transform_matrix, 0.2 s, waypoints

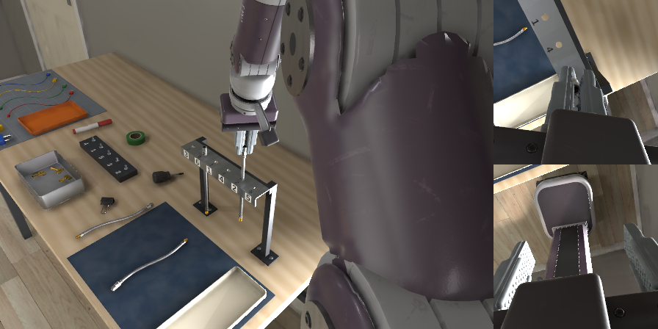R 328 -122 384, 0 0 -100, 0 -100 0, 94. L 525 -55 316, 27 -14 -95, -46 -89 0, 10. Camera 50 316 738, 62 -49 -61, -60 -80 4
right matrix: 1.000 0.000 -0.002 0.328 0.000 -1.000 0.001 -0.122 -0.002 -0.001 -1.000 0.384; gripper: 0.094
left matrix: 0.844 -0.463 0.271 0.525 -0.440 -0.887 -0.144 -0.055 0.307 0.002 -0.952 0.316; gripper: 0.010

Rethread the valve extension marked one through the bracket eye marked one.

right matrix: 1.000 0.000 -0.001 0.329 0.000 -1.000 0.000 -0.122 -0.001 0.000 -1.000 0.384
left matrix: 0.846 -0.462 0.266 0.525 -0.440 -0.887 -0.141 -0.056 0.301 0.003 -0.954 0.368; gripper: 0.000
